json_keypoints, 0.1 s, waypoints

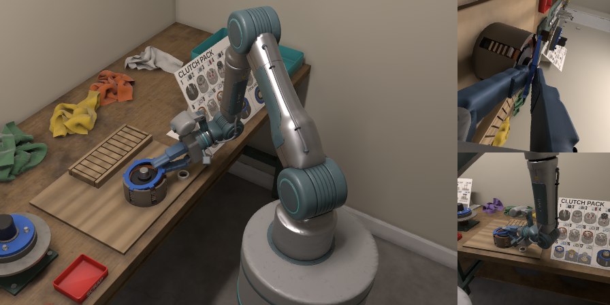R 500 97 106, 23 94 -27, 7 26 96, 10. Base. Camera -407 745 1108, 52 -55 -65, -69 -72 5
{"arm": {"points": [472.4, -14.9, 138.5, 498.7, 93.5, 91.8, 500.8, 101.2, 120.7]}, "base": [0.0, 0.0, 0.000]}

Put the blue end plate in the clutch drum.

{"arm": {"points": [471.3, -21.0, 150.1, 496.7, 83.2, 94.2, 499.4, 93.3, 122.3]}, "base": [0.6, -0.8, 0.000]}
